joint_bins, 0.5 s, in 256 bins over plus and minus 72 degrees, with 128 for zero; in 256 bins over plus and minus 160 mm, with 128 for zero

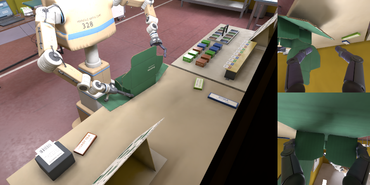R joints 63 36 -117 79 3 21 -37, 410 -96 29, 17 83 -53, -98 16 -6, 126, tips 0 -82 140, 0 92 135. L joints 46 71 -80 116 -8 -15 -21, 442 269 132, 65 -48 -59, 59 80 1, 65, tips 0 41 146, 0 -41 146. Torso joints 607. Base. Camera 1100 -812 831, -48 60 -64, 79 62 -1

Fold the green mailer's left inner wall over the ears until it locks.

128 128 128 128 128 128 128 255 128 128 128 128 128 128 116 127 124 105 148 143 122 132 128 128 128 128 128 128 128 128 128 128
